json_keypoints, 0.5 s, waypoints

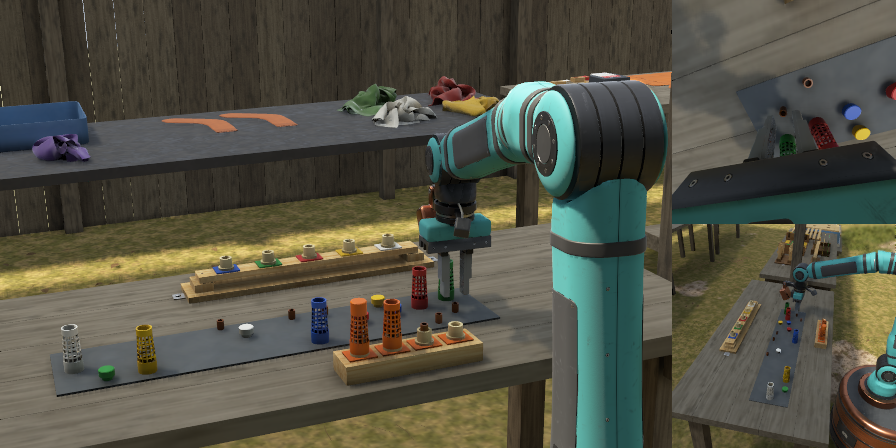R 638 -48 48, 0 0 -100, 0 100 0, 24. Camera -786 497 634, 93 -22 -30, -24 -97 -3
{"arm": {"points": [638.0, -47.7, 167.9, 637.9, -69.7, 48.0, 637.9, -26.0, 47.9]}}

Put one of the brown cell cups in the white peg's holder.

{"arm": {"points": [637.8, -48.3, 144.5, 637.6, -70.3, 24.6, 637.5, -26.6, 24.5]}}
